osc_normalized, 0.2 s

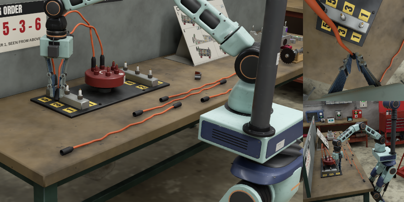R 581 302 101, 0 0 -100, -81 -59 0, 17. Base. Camera -655 1306 659, 60 -72 -35, -76 -65 5

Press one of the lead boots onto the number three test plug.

[0.093, -0.133, 0.066, -0.180, -0.134, 0.012, 1.00, 0.000, 0.000, 0.000]
